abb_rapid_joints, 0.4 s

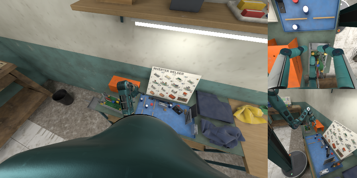R joints -24 12 113 -35 -104 -134, 433 89 158, -5 -1 -100, -78 62 3, 34, tips 0 -25 152, 22 12 152, -22 12 152. Torso joints 782. Base. Camera 98 13 843, 53 10 -84, 19 -98 0
MoveAbsJ [-23.7,11.6,113.4,-35.3,-103.6,-133.8], vmax, fine, tool0;
g_MoveTo 33.6;
Set_thumb [0.0,-25.5,152.5];
Set_index [21.5,12.4,151.8];
Set_middle [-21.6,12.5,152.2];
Set_torso [782.3];
Set_base [0.0,0.0,0.0];

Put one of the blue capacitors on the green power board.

MoveAbsJ [-7.5,5.0,118.6,-27.3,-92.7,-144.4], vmax, fine, tool0;
g_MoveTo 35.9;
Set_thumb [0.0,-25.6,152.3];
Set_index [22.8,12.7,152.2];
Set_middle [-23.3,13.1,152.7];
